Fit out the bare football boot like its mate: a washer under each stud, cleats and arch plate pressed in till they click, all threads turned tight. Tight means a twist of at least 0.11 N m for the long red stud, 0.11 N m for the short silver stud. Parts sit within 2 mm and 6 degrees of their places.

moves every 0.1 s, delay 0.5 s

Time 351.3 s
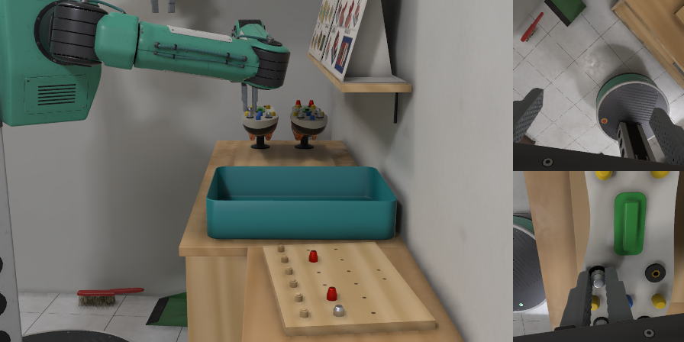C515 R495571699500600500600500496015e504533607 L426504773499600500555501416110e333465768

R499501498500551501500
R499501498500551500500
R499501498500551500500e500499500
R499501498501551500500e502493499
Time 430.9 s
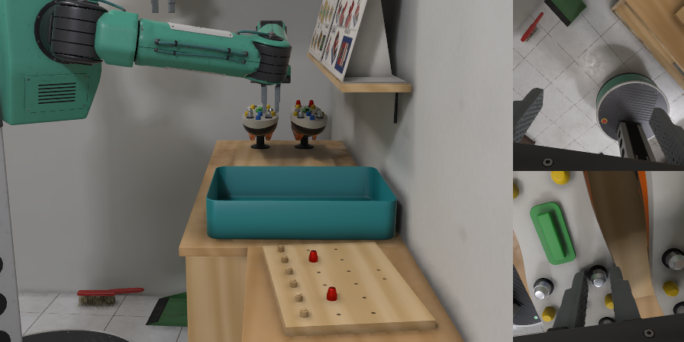C515 R510572699499600500599501512023e505528606 L426504773499600500555501416110e333464768

R500499499500451500500
R500499498500451500500
R499499498500451500500
R499499499500451500500
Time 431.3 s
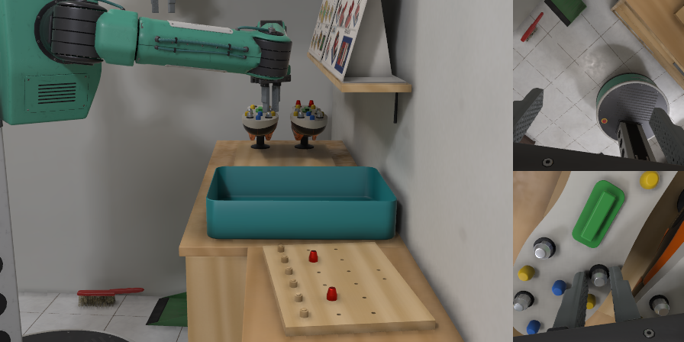C515 R510572699500600500565501576023e506526606 L426504773499600500555501416110e333464768

R500499499500451500500
R500499499500451500500e499502503
R500499499500452500500
R499499499500452500500
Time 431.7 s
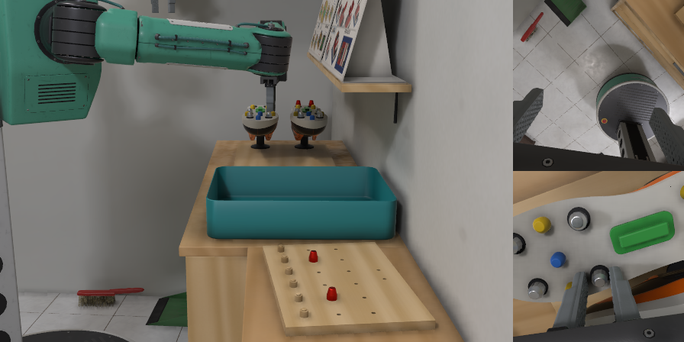C515 R510572699500600500495500600023e506524606 L426504773499600500555501416110e333464768

R500499498500455500500
R500499498500472500500
R499499498500490500500
R499499499
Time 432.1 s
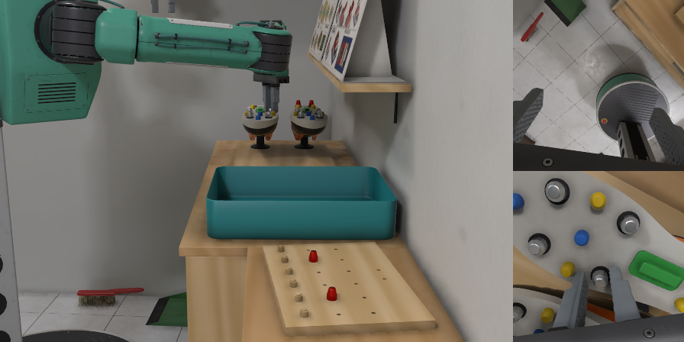C515 R510572699500600500428500570023e506523606 L426504773499600500555501416110e333464768

hold
R500499499500500500477
hold
hold
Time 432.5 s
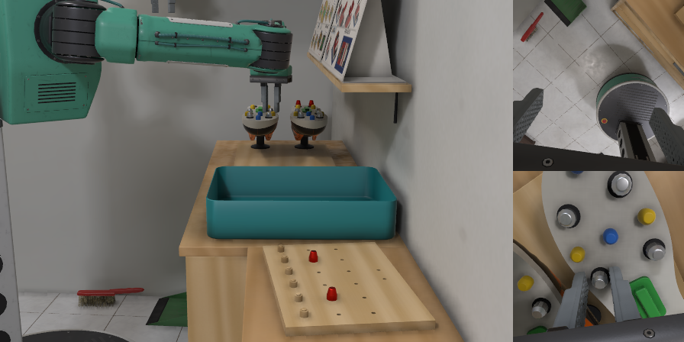C515 R510572699500600500406500533023e506522605 L426504773499600500555501416110e333464768

R500499498
R500499498500504500500
R500499498500521500500
R500499498500539499500
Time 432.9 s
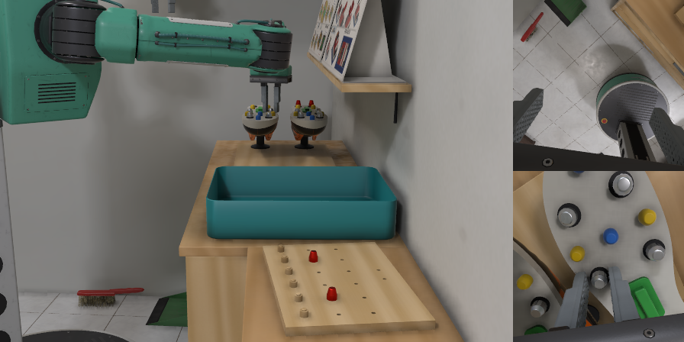C515 R510572699500600500405500532015e506522606 L426504773499600500555501416110e333464768

R500499498500548499500
R500499498500549500500
R500499498500549500500
R500499498500549500500
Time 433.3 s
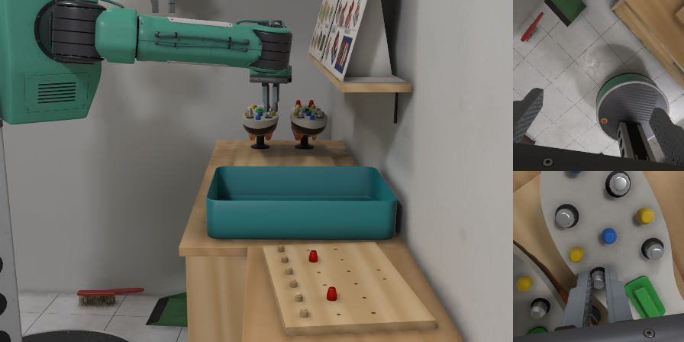C515 R510572699500600500411500545014e506523605 L426504773499600500555501416110e333464768

R500499498500549500500
R500499498500549500500
R500499497500549500500
R500499497500549500500
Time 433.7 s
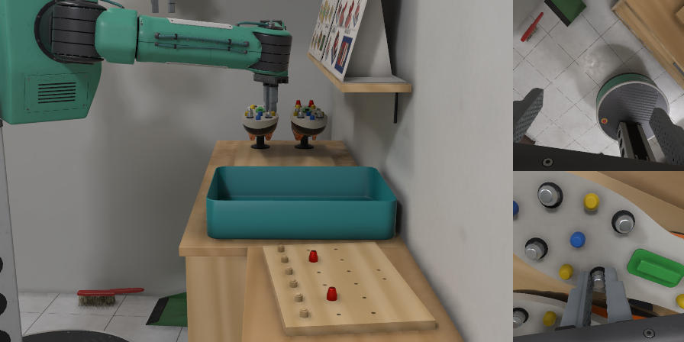C515 R509572699500600500456500590014e506523606 L426504773499600500555501416110e333464768

R500499497500549500500
R500499497500549500500
R500499497500549500500
R500499497500549500500
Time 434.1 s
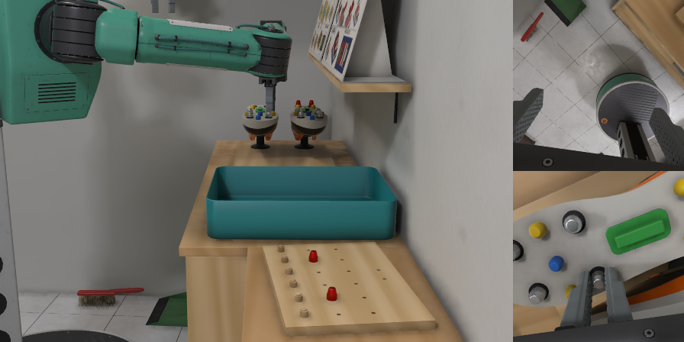C515 R509572700499600500538500593014e506525606 L426504773499600500555501416110e333464768

R500499497500550500500
R500499497500550500500
R500499497500549500500
R499499497500549501500
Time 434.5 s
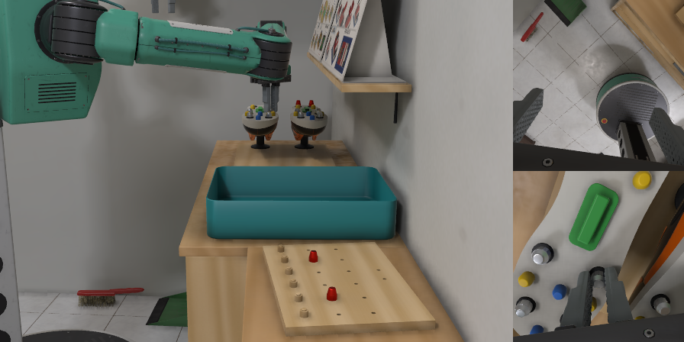C515 R510572700499600500586500550014e506526606 L426504773499600500555501416110e333464768

R499499497500549501500
R499499497500546501500
R499499497500528501500
hold
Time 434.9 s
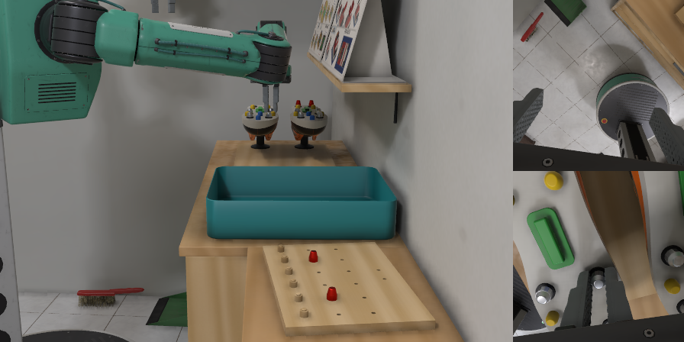C515 R510572700500600501595501468014e505529606 L426504773499600500555501416110e333464768

hold
hold
R499499498500500500500
hold
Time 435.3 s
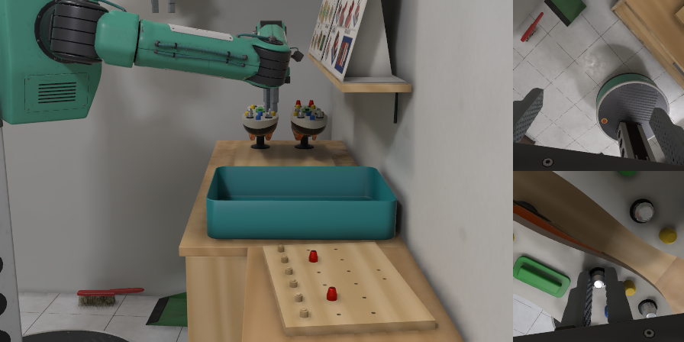C515 R510572700500600501559501419014e505531606 L426504773499600500555501416110e333464768

hold
hold
R500499499500500500500
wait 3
R499499498500500500510
R499499498500500500509
R500499499
R500499499
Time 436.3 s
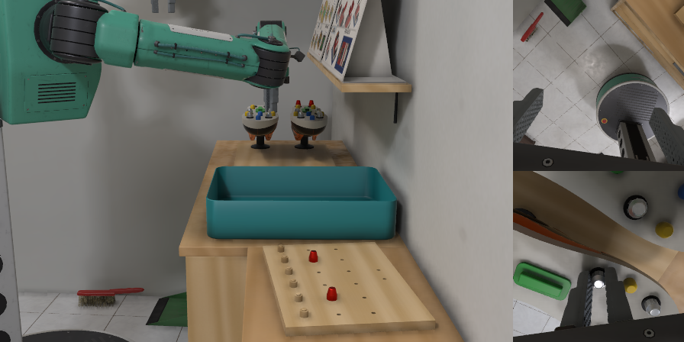C515 R510572700500600501557501418014e505531606 L426504772499600500555501416110e333464768

R499499498500495500500
R499499497500476500500
R499499497500459500500
R499499498500452501500
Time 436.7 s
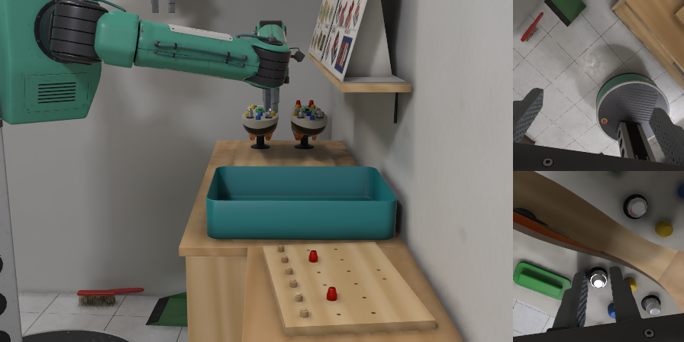C515 R510572700500600501557501418023e505531606 L426504773499600500555501416110e333464768

R500499498500451501500
R500499499500451500500
R500499499500451500500
R499499498500451500500
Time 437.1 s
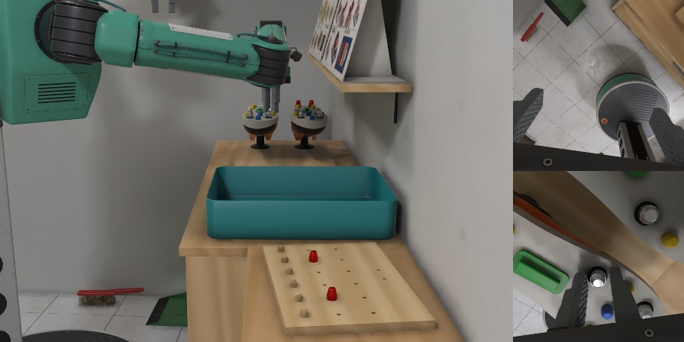C515 R510572699500600500581500442023e505529606 L426504773499600500555501416110e333464768

R500499498500451500500
R500499499500451500500
R499499499501455500500
R499499499501474500500
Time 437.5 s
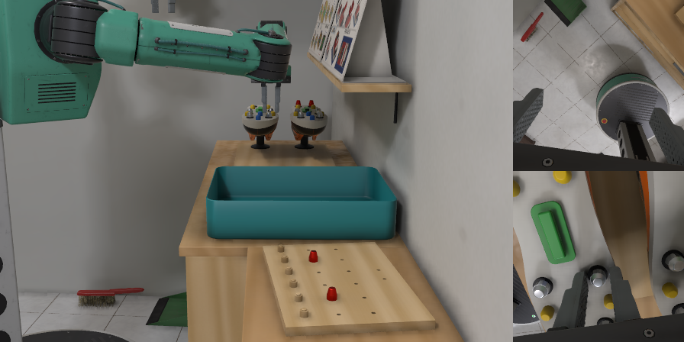C515 R510572699499600500599501514023e505527606 L426504773499600500555501416110e333464768

R500499498500492500500
hold
hold
R499499499500500500477
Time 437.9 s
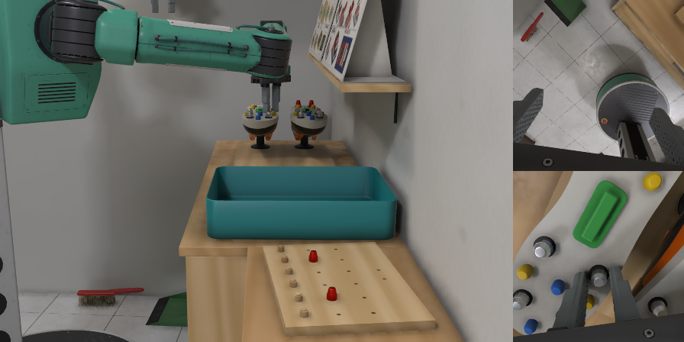C515 R510572699499600500565500576023e506525606 L426504773499600500555501416110e333464768

hold
R500499498
hold
R499499498500505500500
R499499498500523500500
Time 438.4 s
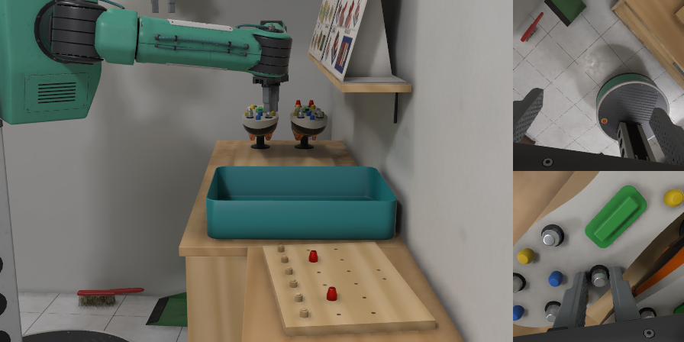C515 R510572699499600500559500581023e506525606 L426504773499600500555501416110e333464768

R499499498500541500500
R499499498500549500500
R499499498500550500500
R499499498500550500500
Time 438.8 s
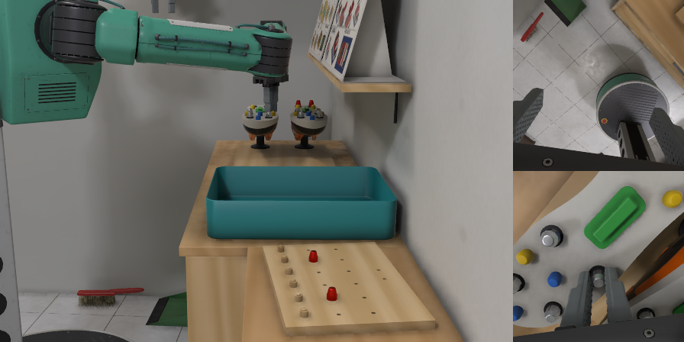C515 R510572699500600500560500580014e506525606 L426504773499600500555501416110e333464768

R500499498501550500500
R500499498501550500500e498510503
R500499498500549500500
R500499498500549500500
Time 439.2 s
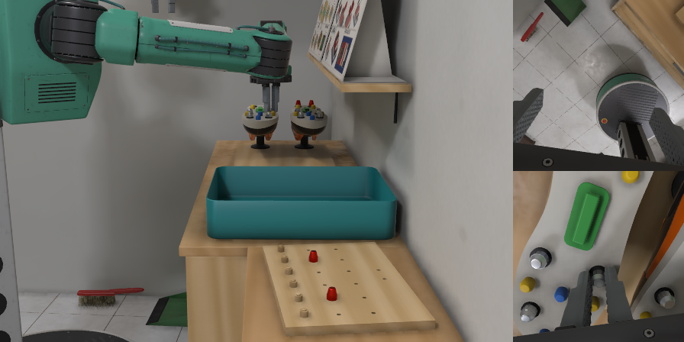C515 R510572699499600500595501532014e506526606 L426504773499600500555501416110e333464768

R500499498500545500500
R500499498500527500500
hold
hold
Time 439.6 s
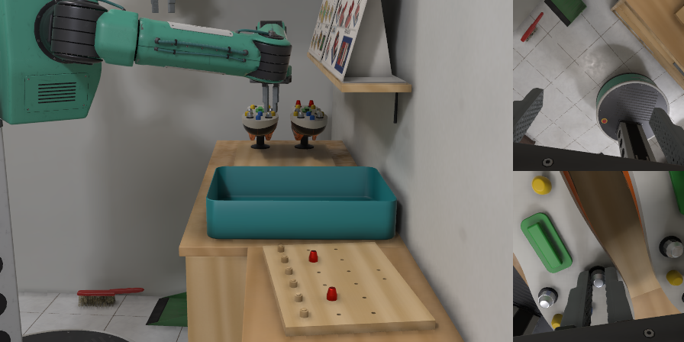C515 R510572699500600501590501457014e505529606 L426504773499600500555501416110e333464768

R500499498500500500510
R500499498500500500509
hold
hold
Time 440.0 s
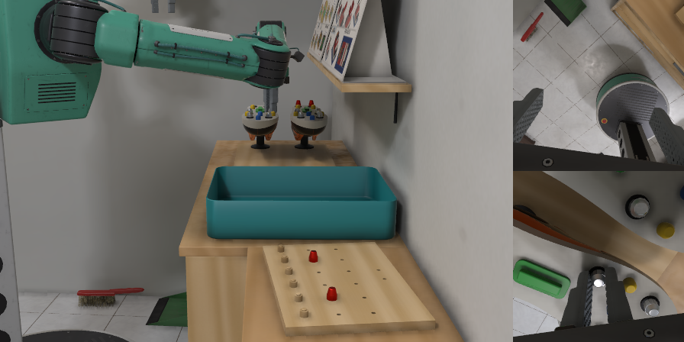C515 R510572699500600500557500418014e505531606 L426504773499600500555501416110e333464768

hold
R499499499500487500500
R499499498500469500500
R500499498500458500500
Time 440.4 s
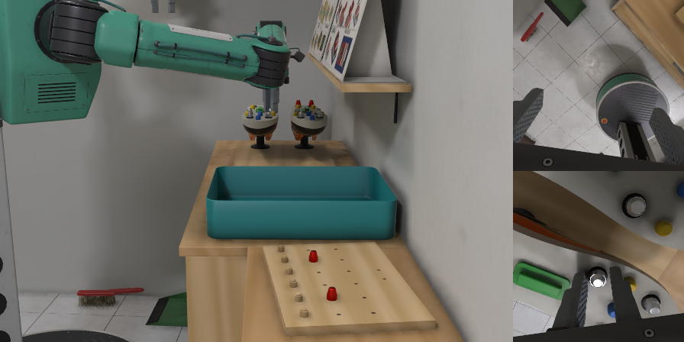C515 R510572699500600500557500418023e505531606 L426504772499600500555501416110e333464768

R500499498500455501500
R500499499500455501500
R500499499501455500500
R499499499501455500500
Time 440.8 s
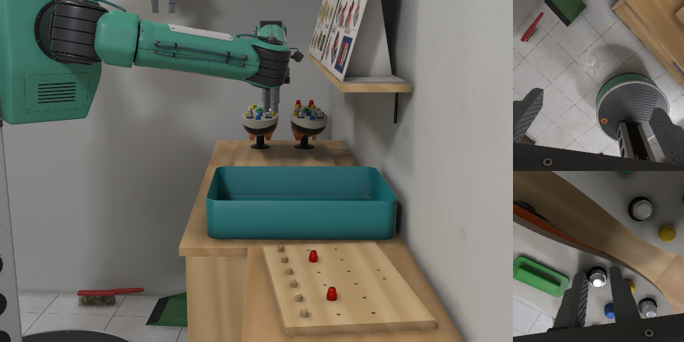C515 R510572699500600500574500433023e505530606 L426504773499600500555501416110e333464768

R499499498500455500500
R500499498500455500500
R500499499500455500500
R500499499500455500500
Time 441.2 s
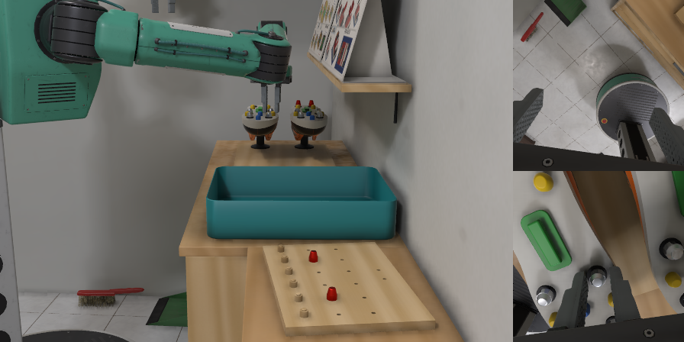C515 R510572699499600500600501496023e505528606 L426504773499600500555501416110e333464768

R499499499500455500500
R499499498500467500500
R500499498500486500500
hold
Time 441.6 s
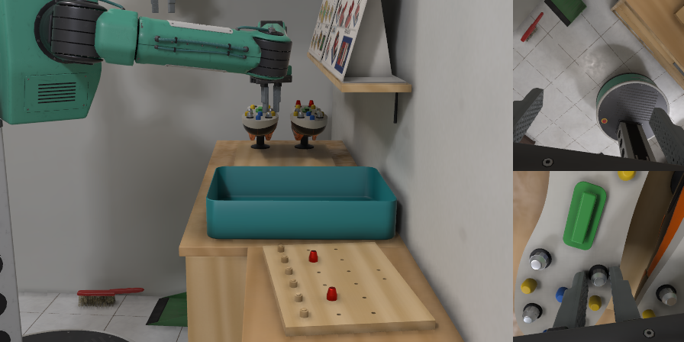C515 R510572699499600500579501561023e506526606 L426504773499600500555501416110e333464768

hold
R499499499500500500477
hold
hold
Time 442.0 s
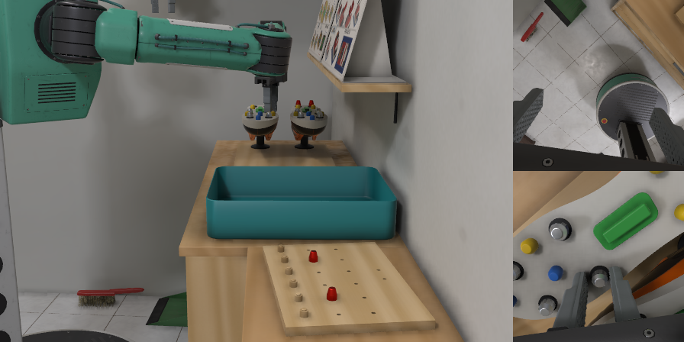C515 R510572699499600500543501590023e506524606 L426504773499600500555501416110e333464768

hold
hold
R499499498500514500500
R499499498500535500500
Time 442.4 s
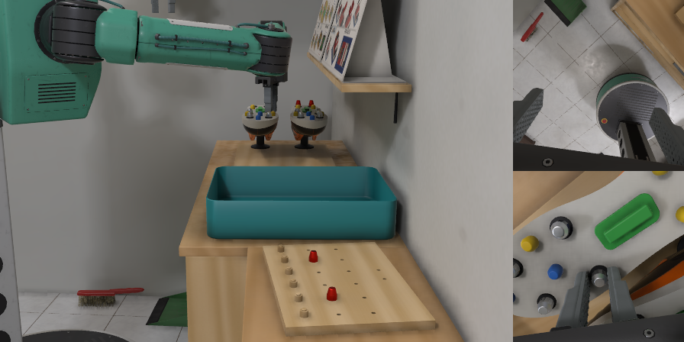C515 R510572699499600500543501590015e506524606 L426504773499600500555501416110e333464768

R499499498500548500500
R499499498500551500500
R499499498500542500500
R499499498500528500500
R499499498500517500500
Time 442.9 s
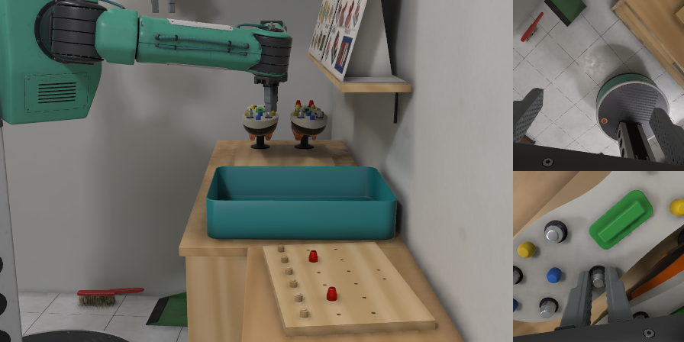C515 R510572699499600500564501577015e506525606 L426504773499600500555501416110e333464768

R499499499500494500500
hold
hold
hold
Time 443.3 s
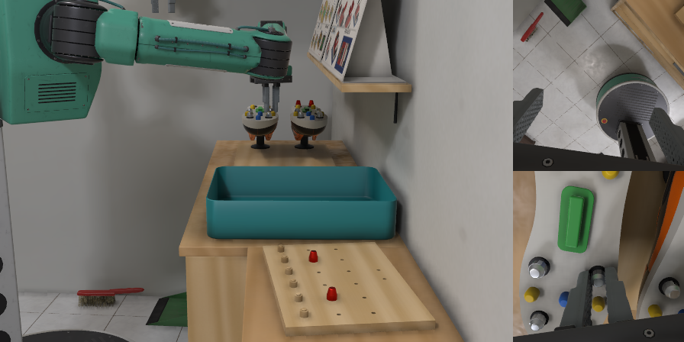C515 R510572699499600500597501526015e506526606 L426504773499600500555501416110e333464768

hold
R499499499500506500500
R499499499500514500500
R500499499501517500500
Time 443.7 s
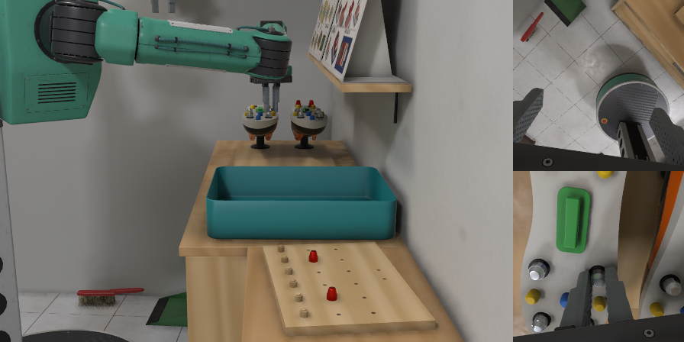C515 R510572699499600500595501530015e506526606 L426504773499600500555501416110e333464768

R500499499501516500500
R500499498500511500500
hold
hold
hold
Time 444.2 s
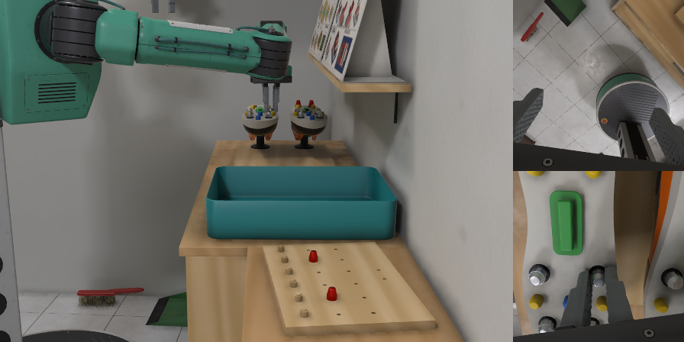C515 R510572699499600500599501515015e506526606 L426504773499600500555501416110e333464768

hold
R500499499500504500500
R500499499500507500500
R500499498500506500500
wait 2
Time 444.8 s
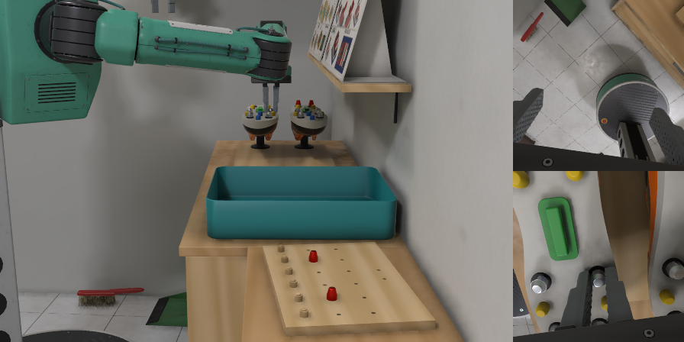C515 R510572699499600500600501505015e506526606 L426504773499600500555501416110e333464768

hold
R500499499500500500510
R500499499500500500509
hold
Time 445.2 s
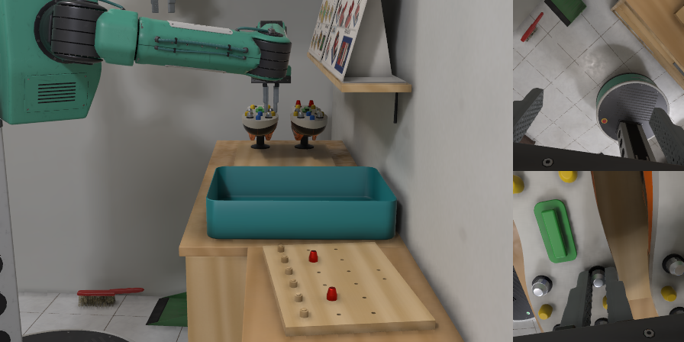C515 R510572699499600500600501499014e506527606 L426504773499600500555501416110e333464768

hold
hold
R499499498
hold
hold
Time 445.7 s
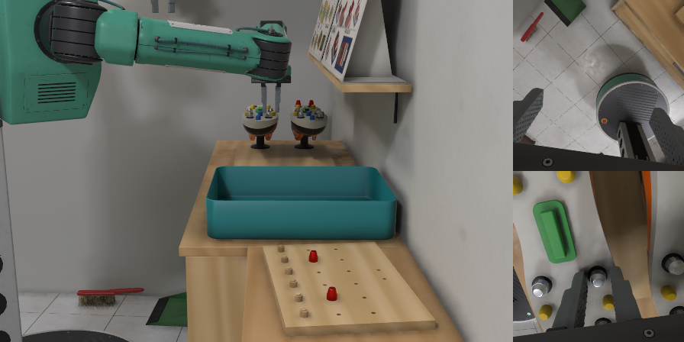C515 R510572699499600500600501499023e505527606 L426504773499600500555501416110e333464768

hold
R500487499
R500475496
R499471484
R500474470
R501484456501499500500
R501493447
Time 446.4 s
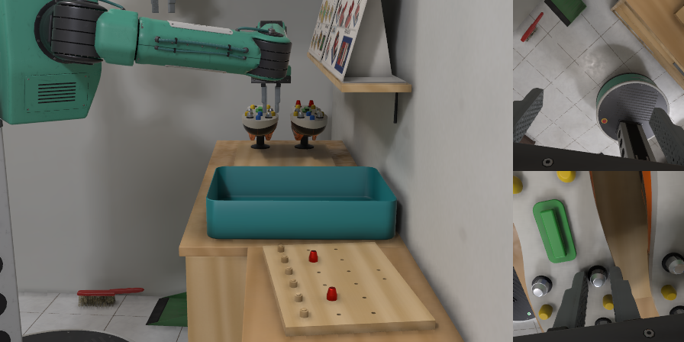C515 R510572699499600499600501499023e506526606 L426504773499600500555501416110e333464768

R500501444500499500500
R500504443499498500500
R500506444
R500507444500499501500
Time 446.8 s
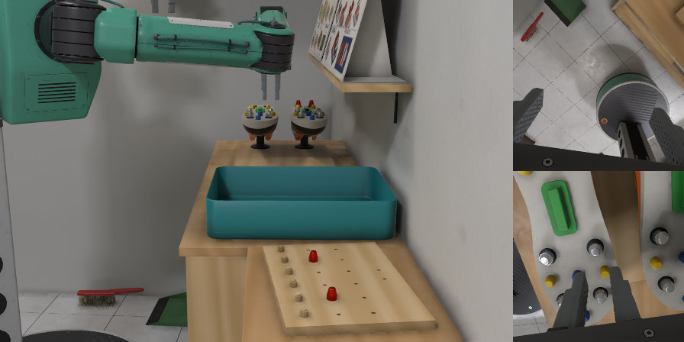C515 R510560690500600500600500499023e509522595 L426504773499600500555500416110e333464768

R500507444500498501500
R500506444
R501506444500499500500
R500506444500499500500
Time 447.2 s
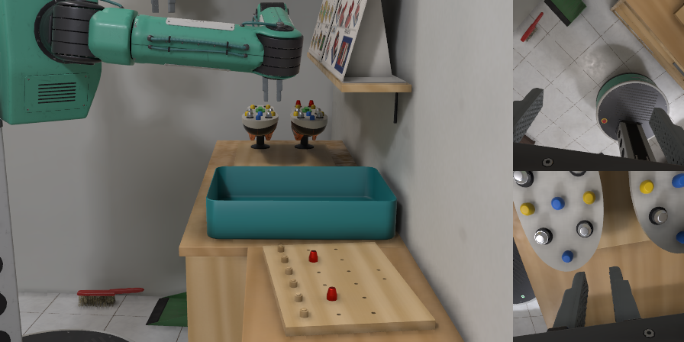C515 R511561666500600500600500501023e510523571 L426504772499600500555501416110e333464768

R500506445499499500500
R500506445499498500500
R500506445
R500506445500499500500
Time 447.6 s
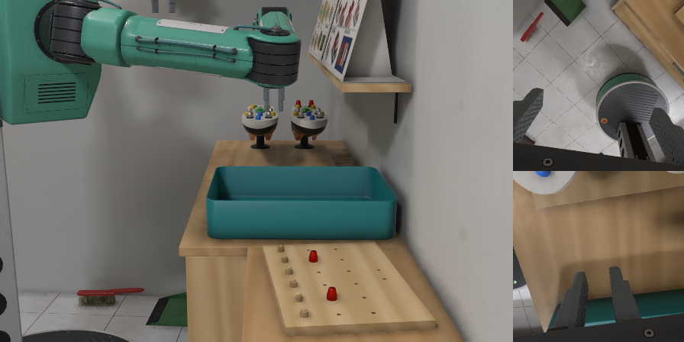C515 R511564641500600501600500503023e505524545 L426504772499600500555501416110e333464768

R500506445500499500500
R500506445500499500500
R500505445500498500500
R501505445
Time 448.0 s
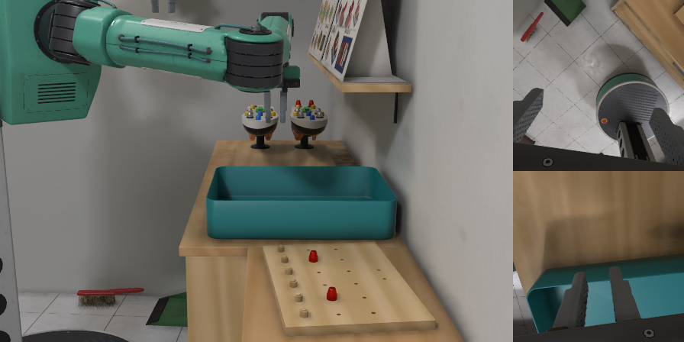C515 R512567617500600501600500506023e494522522 L426504772499600500555501416110e333464768

R501506445499499500500
R501507445499499500500
R501507445500499500500
R502507446500498500500e464487481
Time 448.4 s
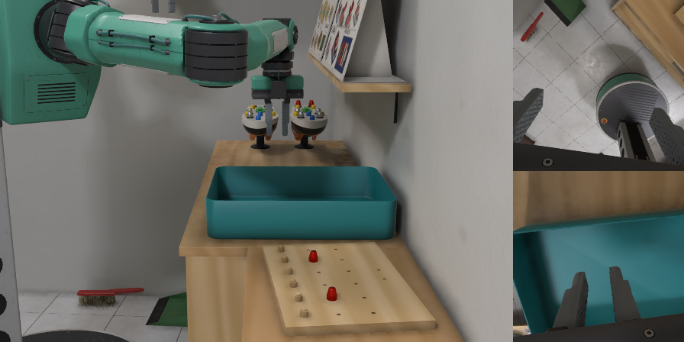C515 R512570593500600501600500507023e477516502 L426504772499600500555501416110e333464768

R504509446
R505509446500499500500
R506510446499499500500
R508512447499499500500
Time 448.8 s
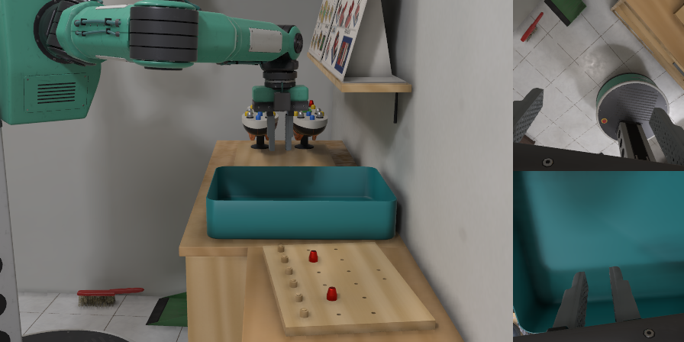C515 R513574568500600501600500509023e459508489 L426504772499600500555501416110e333464768

R510514449500499500500e487496496
R512515450500498500500e491500497
R514517450
R515519453499499499500
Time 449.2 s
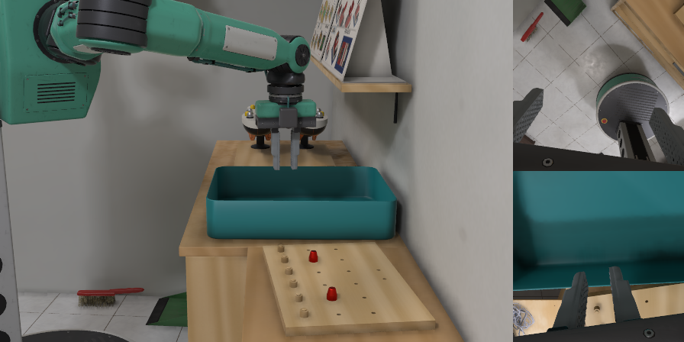C515 R516578544500600502599500511023e445502483 L426504772499600500555501416110e333464768

R512522461499499499500
R509525471500499500500
R505522485500499500500
R500517495
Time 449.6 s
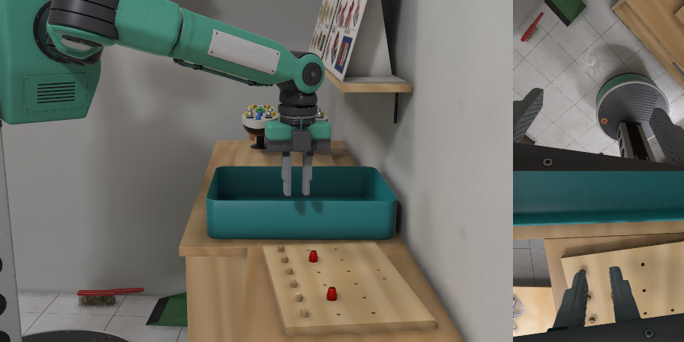C515 R521585521500600502599500514023e441501482 L426504772499600500555501416110e333464768

R498509500
hold
hold
hold
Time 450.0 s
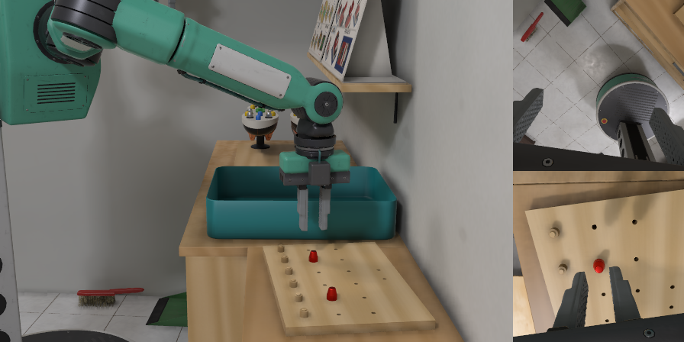C515 R527596506500600502599500515023e445502483 L426504772499600500555501416110e333464768

hold
hold
R499499501
R499499502
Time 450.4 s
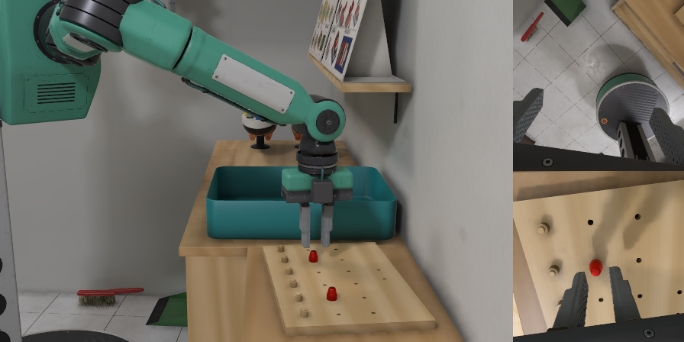C515 R527600505500600501599500515023e445503483 L426504772499600500555501416110e333464768

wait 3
R497504500
R496510499
R497513499
R498513500
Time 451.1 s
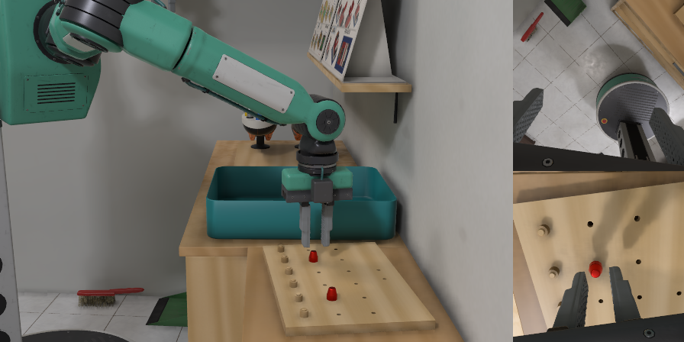C515 R527600506500600501599500515023e446503483 L426504772499600500555501416110e333464768

R499508500
R499502500
hold
hold
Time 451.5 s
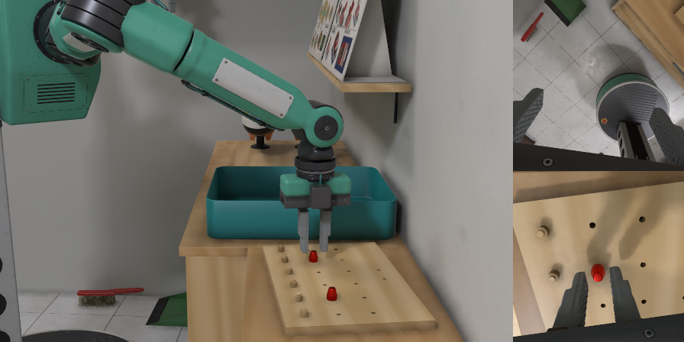C515 R526604505500600501599500515023e447503484 L426504772499600500555501416110e333464768

R499498500500499499477
Re499504499
R499499500500500500500
hold
hold
